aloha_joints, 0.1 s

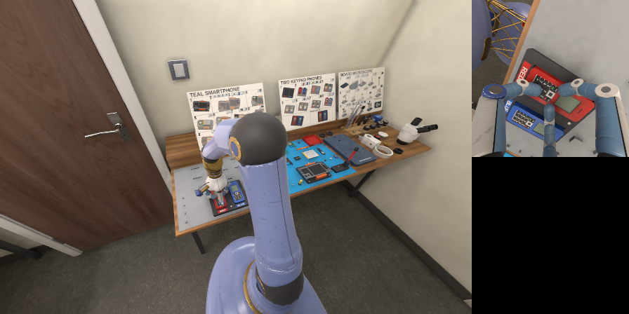R joints -7 20 4 118 0 51 10, 405 70 21, -16 0 -99, 99 2 -16, 30, tips 0 -24 133, 20 10 131, -21 10 131. Torso joints 382. Base. Camera 16 124 648, 69 -23 -69, -32 -95 0
[-0.117, 0.347, 0.077, 2.061, -0.001, 0.892, 0.172, 0.21, 0.000, -0.024, 0.133, 0.020, 0.010, 0.131, -0.021, 0.010, 0.131, 0.382, 0.000, 0.000, 0.000]

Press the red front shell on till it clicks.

[-0.115, 0.339, 0.078, 2.066, 0.002, 0.898, 0.170, 0.26, 0.000, -0.024, 0.132, 0.022, 0.017, 0.138, -0.021, 0.017, 0.138, 0.381, 0.000, 0.000, 0.000]
